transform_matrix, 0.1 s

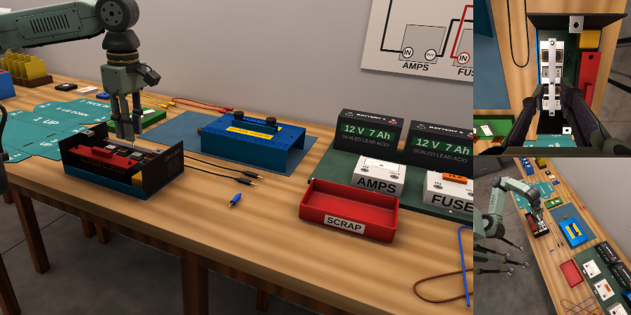R 571 -5 896, 0 0 -100, -100 0 0, 28. Base. Camera 9 -541 1209, 80 39 -45, 45 -89 3
matrix: 0.002 -1.000 -0.002 0.571 -1.000 -0.002 0.001 -0.005 -0.001 0.002 -1.000 0.896; gripper: 0.028
base: 0.000 0.000 0.000

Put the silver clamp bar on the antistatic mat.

matrix: 0.002 -1.000 -0.002 0.571 -1.000 -0.002 0.000 -0.005 0.000 0.002 -1.000 0.877
